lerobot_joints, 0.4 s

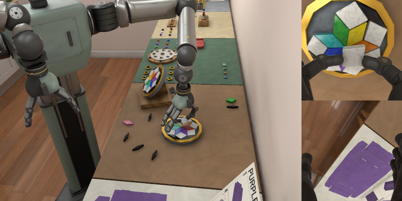R joints 135 29 -110 127 -68 33 97, 397 -103 328, 0 0 -100, 0 100 0, 126, tips 0 -75 145, 23 74 147, 0 74 147, -23 74 147. L joints 94 76 -116 116 -69 -8 35, 397 400 60, 1 -2 -100, 7 100 -2, 26, tips 0 24 129, 23 -89 139, 0 -19 131, -23 -87 141. Torso joints 813. Base. Camera 1191 -153 851, -73 37 -57, 50 86 -8
{"right_j1.pos": 135.3, "right_j2.pos": 29.1, "right_j3.pos": -110.3, "right_j4.pos": 126.7, "right_j5.pos": -68.5, "right_j6.pos": 33.1, "right_j7.pos": 97.0, "right_grip.pos": 100, "right_thumb_x.pos": 0.0, "right_thumb_y.pos": -75.3, "right_thumb_z.pos": 145.1, "right_index_x.pos": 23.0, "right_index_y.pos": 73.6, "right_index_z.pos": 146.7, "right_middle_x.pos": 0.0, "right_middle_y.pos": 73.6, "right_middle_z.pos": 146.7, "right_ring_x.pos": -23.0, "right_ring_y.pos": 73.6, "right_ring_z.pos": 146.7, "left_j1.pos": 94.5, "left_j2.pos": 75.6, "left_j3.pos": -116.3, "left_j4.pos": 116.4, "left_j5.pos": -68.7, "left_j6.pos": -8.2, "left_j7.pos": 34.9, "left_grip.pos": 21, "left_thumb_x.pos": 0.0, "left_thumb_y.pos": 24.1, "left_thumb_z.pos": 129.1, "left_index_x.pos": 23.0, "left_index_y.pos": -89.2, "left_index_z.pos": 139.3, "left_middle_x.pos": 0.0, "left_middle_y.pos": -19.5, "left_middle_z.pos": 130.6, "left_ring_x.pos": -23.0, "left_ring_y.pos": -87.2, "left_ring_z.pos": 140.6, "t1.pos": 812.9, "forward.pos": 0.0, "left.pos": 0.0, "turn_left.pos": 0.0}

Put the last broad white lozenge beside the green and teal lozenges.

{"right_j1.pos": 135.3, "right_j2.pos": 29.0, "right_j3.pos": -110.3, "right_j4.pos": 126.7, "right_j5.pos": -68.4, "right_j6.pos": 33.0, "right_j7.pos": 97.0, "right_grip.pos": 100, "right_thumb_x.pos": 0.0, "right_thumb_y.pos": -75.3, "right_thumb_z.pos": 145.1, "right_index_x.pos": 23.0, "right_index_y.pos": 73.6, "right_index_z.pos": 146.8, "right_middle_x.pos": 0.0, "right_middle_y.pos": 73.6, "right_middle_z.pos": 146.8, "right_ring_x.pos": -23.0, "right_ring_y.pos": 73.6, "right_ring_z.pos": 146.8, "left_j1.pos": 92.0, "left_j2.pos": 73.4, "left_j3.pos": -118.5, "left_j4.pos": 126.0, "left_j5.pos": -67.6, "left_j6.pos": -14.9, "left_j7.pos": 39.0, "left_grip.pos": 9, "left_thumb_x.pos": 0.0, "left_thumb_y.pos": 22.0, "left_thumb_z.pos": 128.2, "left_index_x.pos": 23.0, "left_index_y.pos": -86.2, "left_index_z.pos": 140.3, "left_middle_x.pos": 0.0, "left_middle_y.pos": -14.6, "left_middle_z.pos": 128.6, "left_ring_x.pos": -23.0, "left_ring_y.pos": -86.5, "left_ring_z.pos": 140.1, "t1.pos": 813.0, "forward.pos": -0.1, "left.pos": 0.0, "turn_left.pos": 0.0}
